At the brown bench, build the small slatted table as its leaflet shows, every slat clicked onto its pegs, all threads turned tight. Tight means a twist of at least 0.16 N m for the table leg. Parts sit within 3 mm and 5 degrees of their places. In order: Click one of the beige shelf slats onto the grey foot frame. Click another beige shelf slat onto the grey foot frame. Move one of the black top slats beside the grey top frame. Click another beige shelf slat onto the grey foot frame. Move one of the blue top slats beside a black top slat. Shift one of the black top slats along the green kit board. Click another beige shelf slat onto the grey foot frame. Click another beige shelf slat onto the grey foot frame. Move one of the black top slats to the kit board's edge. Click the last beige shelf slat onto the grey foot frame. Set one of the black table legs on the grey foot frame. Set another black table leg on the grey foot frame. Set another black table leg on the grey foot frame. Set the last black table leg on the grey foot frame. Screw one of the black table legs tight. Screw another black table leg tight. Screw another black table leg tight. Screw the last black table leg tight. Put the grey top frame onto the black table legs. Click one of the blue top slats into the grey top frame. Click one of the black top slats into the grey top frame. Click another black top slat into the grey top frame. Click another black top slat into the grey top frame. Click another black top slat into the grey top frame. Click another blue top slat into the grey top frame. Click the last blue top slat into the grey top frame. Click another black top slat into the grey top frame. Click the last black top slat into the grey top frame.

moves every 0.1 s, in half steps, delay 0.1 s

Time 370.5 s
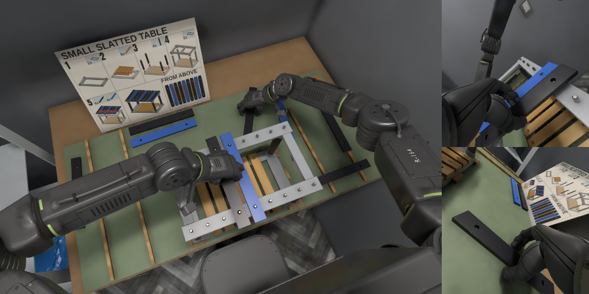C567 R528703364500600500401500516039t512514605i520565605m505566605r492534556l482532550e589625310 L502650288512599501406511468025t513481604i520444606m505443605r492464547l481465543e415594241

Rt500505500i500496500m500495500 L501498498t500501500i500498500m500498500
R499498497500496500500i500496500m500495500 L501490496499500502500t500501500i500498500m500498500
Rt500505500i500496500m500495500 L501484496500500506500t500502500i500497500m500497500
R499498497500496500500t500501499i500501500m500499499 L501480496497500514500t500504500i500494500m500495500r500501503l500501503
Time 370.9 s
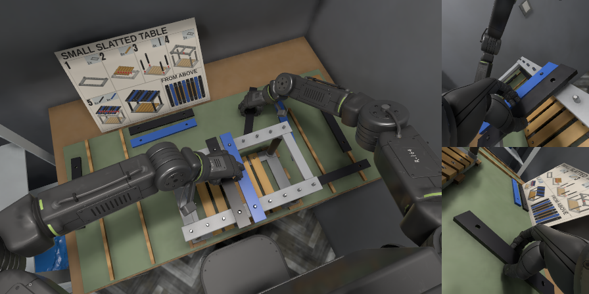C567 R528703364500600500401500514029t513518605i520559605m505559606r492534556l482532550e589625310 L502650288511599501406511468030t512483604i520441606m505441605r492464547l481465543e415593241

R501500498500496500500t501509498i500498500m500497499r500500499 L499480497498498518500t500502500i500495499m500496500
R501500498500496500500t501518495i499493498m500493497r500500497l501501498 L491484495496498522500r500502506l501502505
R501498498500496500500t502522493i499490497m500490496 L484492492496498522500t500499500i500500499r500500503l500500503
R501498496t501520494i499490497l501501498 L476500489494498521500r500500503l500500502
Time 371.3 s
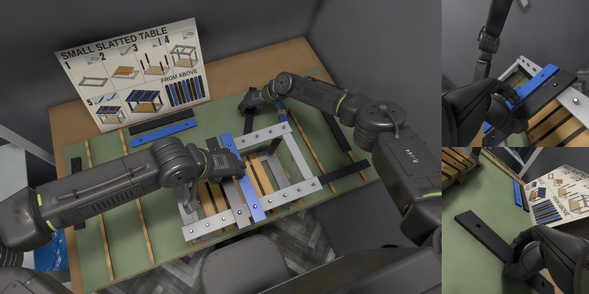C567 R528704364500600500401500512026t513520604i520559605m505558605r492534554l482533549e587625310 L502647287503600500406502467037t512486605i520436605m505437605r492465550l482466546e416589243

R501498496500496500500t501520494m499489496r500500498l500500498 L476506489495498519500r500500502l500500501e503478503
Rr500500498l500500498 L482508491497500514500l500500501
Rr500500498l500500498 L489512494r500500502
L497516497r500500501l500500501
